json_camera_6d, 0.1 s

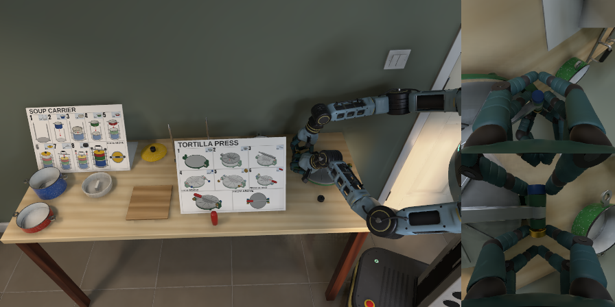R 304 -12 1434, -26 65 71, -94 -35 -1, 17, tips 19 -17 129, 19 16 130, -19 5 128, -19 -6 128. L 280 53 1373, -38 15 91, -82 -52 -25, 0, tips 18 7 130, 19 -7 130, -19 -18 131, -19 17 131. Base. Camera 1080, -4 -70 -71
{"right": {"position": [0.304, -0.012, 1.434], "rotation": [-0.243, 0.670, -0.702, -0.936, -0.352, -0.012], "gripper": 0.017, "thumb": [0.019, -0.017, 0.129], "index": [0.019, 0.016, 0.130], "middle": [-0.019, 0.005, 0.128], "ring": [-0.019, -0.006, 0.128]}, "left": {"position": [0.280, 0.053, 1.373], "rotation": [-0.435, 0.840, -0.325, -0.815, -0.521, -0.254], "gripper": 0.000, "thumb": [0.018, 0.007, 0.130], "index": [0.019, -0.007, 0.130], "middle": [-0.019, -0.018, 0.131], "ring": [-0.019, 0.017, 0.131]}, "base": [0.000, 0.000, 0.000]}

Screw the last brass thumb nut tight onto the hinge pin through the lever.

{"right": {"position": [0.304, -0.014, 1.431], "rotation": [-0.243, 0.666, -0.705, -0.935, -0.354, -0.012], "gripper": 0.020, "thumb": [0.019, -0.019, 0.129], "index": [0.019, 0.017, 0.130], "middle": [-0.019, 0.006, 0.128], "ring": [-0.019, -0.007, 0.128]}, "left": {"position": [0.280, 0.054, 1.373], "rotation": [-0.435, 0.840, -0.326, -0.815, -0.521, -0.254], "gripper": 0.025, "thumb": [0.018, 0.023, 0.131], "index": [0.019, -0.023, 0.131], "middle": [-0.019, -0.023, 0.131], "ring": [-0.019, 0.023, 0.131]}, "base": [0.000, 0.000, 0.000]}
